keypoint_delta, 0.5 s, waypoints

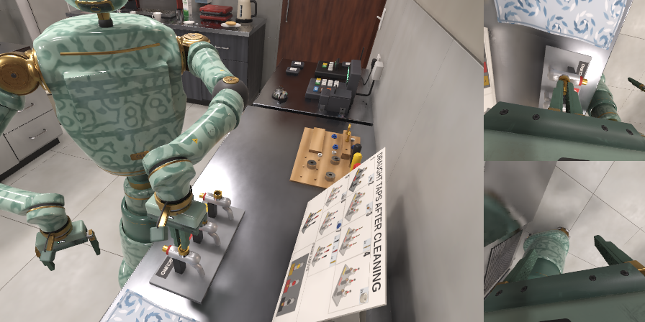R -470 738 475, 0 100 0, -90 0 -43, 110. L -119 522 379, 0 100 0, -94 0 35, 7. Base. Camera 1561, 1 61 79, 100 -2 0

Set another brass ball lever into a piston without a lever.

R500500500 L501498501485499504513499494 B500500500
